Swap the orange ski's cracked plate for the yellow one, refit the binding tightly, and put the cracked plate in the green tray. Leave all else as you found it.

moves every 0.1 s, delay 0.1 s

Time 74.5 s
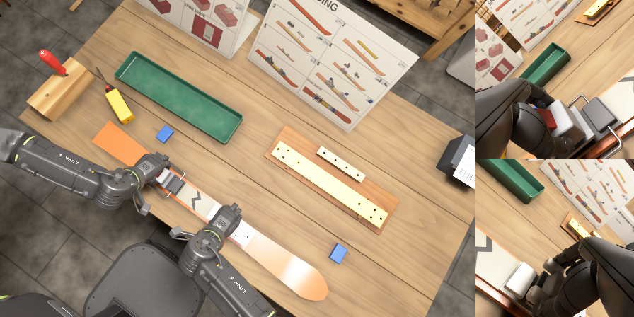C577 R491725264499600500558500581057t513507605i517578607m503575606r490574602l477575592e525661189 L448724296500600499441500419038t513486605i517435606m503435606r490443602l476442592e364658300

R499485499i500482500 L499485499t501479495
Ri500482500 Lt501476494i500516497m501511497
Ri500482500 Lt501473493i500517496m501511497
Ri499482500 Lt502470491i500519496m501512497
Ri499482500 Lt502469490
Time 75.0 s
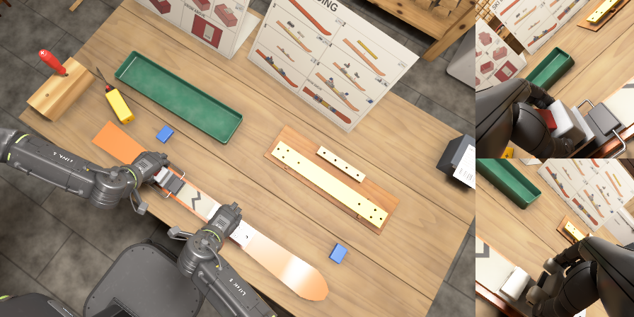C577 R491721265499600500558501581057t513507605i517578607m503575606r490574602l477575592e524655189 L448720296500600499441499419038t512486604i518436605m504435606r490443602l476442592e363655299

R501499498500498499500i500482500 L498499500501502500500m500513496
R509499492501488499500i500482500 L492499506501512500500
R518499485501476500500i500482500 L484500512501523499500t502470491
R525499479502466500500i499482500 L477500517501533499500t502471492
R528499476502462500500i499482500 L473500519501537498500t502472493i499518496m500512497e448504489
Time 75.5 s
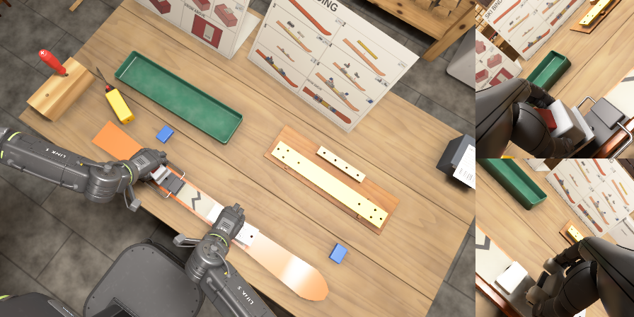C577 R495721262500600500545500589057t513507605i517578607m503575606r490574602l476575592e526656183 L445720298500600500430500428038t512486604i518435606m504435606r490443602l476442592e359656299

R530500475502461500500i500482500 L472500520501539498500t502474493i499517496e453501487
R530500475502461500500i500482500 L473500521501539498500t502475494i500516497m500511497
R531500476502461501500i500482500 L473500521502539498500t502476494i500515497
R531499477502461501500i500483500 L474500521502538498500
R531499478502461500500i500483500e500509474 L473500521502538498500
